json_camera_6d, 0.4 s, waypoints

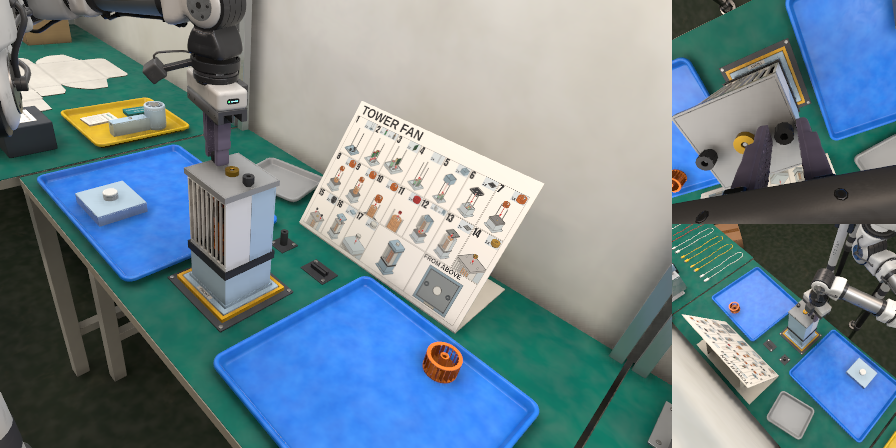R -191 -114 758, -13 82 56, -59 -52 62, 25. Base. Camera 607, 13 -82 -56
{"arm": {"position": [-0.191, -0.114, 0.758], "rotation": [-0.800, 0.249, -0.546, -0.586, -0.520, 0.622], "gripper": 0.025}, "base": [0.000, 0.000, 0.000]}

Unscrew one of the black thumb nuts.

{"arm": {"position": [-0.191, -0.114, 0.758], "rotation": [-0.802, 0.249, -0.543, -0.584, -0.520, 0.624], "gripper": 0.000}, "base": [0.000, 0.000, 0.000]}
